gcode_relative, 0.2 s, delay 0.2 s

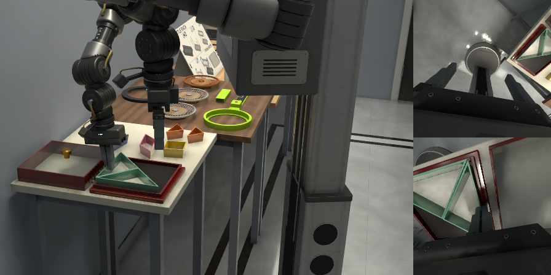R 425 -272 41, -10 4 -99, 93 -35 -11, 2. L 291 78 284, 0 0 -100, 0 -100 0, 110. Camera 327 1362 821, -10 -91 -39, -99 10 2

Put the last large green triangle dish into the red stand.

T1 G91 G1 X0.0 Y0.0 Z0.0 A0.0 B0.0 C0.0 S16.7
